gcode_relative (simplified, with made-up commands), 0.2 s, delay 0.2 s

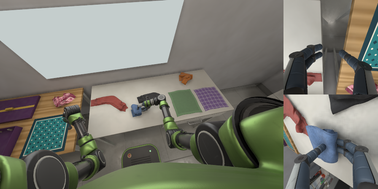R 493 -71 828, 4 60 -80, -6 -80 -60, 25, tips 0 -21 146, 12 21 146, -12 22 146. L 439 455 883, 0 0 -100, 3 100 0, 42, tips 0 30 145, 12 -29 147, -12 -29 147. Base. Head -11 57. Camera 102 -13 1701, 53 -10 -84, -19 -98 0

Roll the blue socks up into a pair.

T1 G91 G1 X-0.1 Y0.0 Z-0.4 A0.0 B0.0 C0.0 S1.7
T1 M100 (thumb) 0.0 2.5 0.4
T1 M100 (index) 0.0 -1.8 0.0
T1 M100 (middle) 0.0 -2.5 0.3
T2 G91 G1 X0.0 Y0.0 Z0.0 A0.0 B0.0 C0.0 S42.3
